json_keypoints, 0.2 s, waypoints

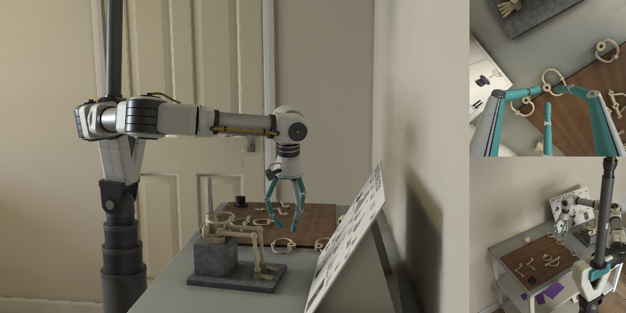R 647 -227 76, -2 16 -99, -54 83 15, 34, tips 0 -24 199, 20 12 199, -20 12 199. Camera 897 -1583 485, -28 95 -16, 96 28 -3
{"arm": {"points": [650.0, -246.1, 194.6, 661.8, -249.5, 72.2, 632.7, -204.3, 80.2], "thumb": [0.0, -23.7, 199.1], "index": [20.4, 12.1, 199.3], "middle": [-20.2, 11.7, 199.0]}}

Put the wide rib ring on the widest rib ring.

{"arm": {"points": [650.2, -242.9, 179.6, 663.7, -245.1, 57.4, 633.2, -201.1, 65.2], "thumb": [0.0, -22.9, 199.1], "index": [20.5, 12.1, 199.3], "middle": [-19.5, 11.1, 198.9]}}
